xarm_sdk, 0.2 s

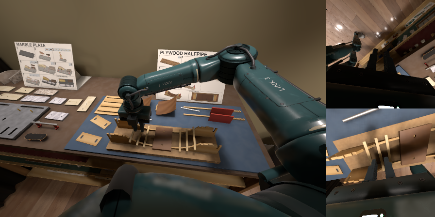R 426 -1 957, 1 0 -100, -38 -92 -1, 20. L 303 444 1012, 0 0 -100, 98 19 0, 18. Base. Head -15 45. Camera 108 -21 1378, 68 -19 -71, -26 -96 0
right.set_servo_cartesian([425.5, -1.3, 956.6, -179.6, -0.2, -22.4])
right.set_gripper_position(152)
left.set_servo_cartesian([303.0, 444.0, 1012.4, -179.8, 0.2, 101.0])
left.set_gripper_position(139)
base.move(0.0, 0.0, 0.0)
head.move(-15.3, 44.9)

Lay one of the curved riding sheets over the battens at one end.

right.set_servo_cartesian([435.6, -19.8, 978.7, -176.8, -0.2, -22.4])
left.set_servo_cartesian([303.0, 443.9, 1012.5, -179.8, 0.2, 101.0])
base.move(0.1, 0.1, 0.0)
